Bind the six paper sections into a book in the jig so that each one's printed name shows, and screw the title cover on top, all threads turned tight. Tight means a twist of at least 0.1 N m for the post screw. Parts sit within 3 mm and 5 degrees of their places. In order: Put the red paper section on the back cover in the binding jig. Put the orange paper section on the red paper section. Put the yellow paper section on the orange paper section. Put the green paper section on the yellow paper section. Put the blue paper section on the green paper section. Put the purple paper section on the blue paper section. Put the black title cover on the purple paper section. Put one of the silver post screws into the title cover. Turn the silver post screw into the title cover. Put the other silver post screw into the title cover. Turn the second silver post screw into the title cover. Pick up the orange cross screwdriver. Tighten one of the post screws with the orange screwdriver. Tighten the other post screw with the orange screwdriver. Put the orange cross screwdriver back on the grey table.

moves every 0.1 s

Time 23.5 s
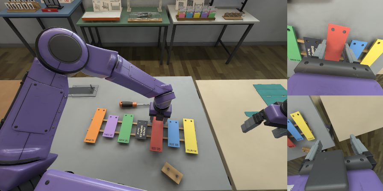C552 R606611294500600500598500481094e635572217 L520650325499600500599501487054e456541310

L466481517499512500500e466487498
L452488523499516500500
L439495529499521500500
L431498534500524500500
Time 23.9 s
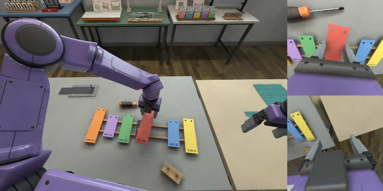C552 R605611294500600500598500481094e635572217 L506644332500600500596500470054e443538310

L425500537500526500500
L423500538500526500500
L422500538500526501500e448505490
L422500538500527501500e453506488
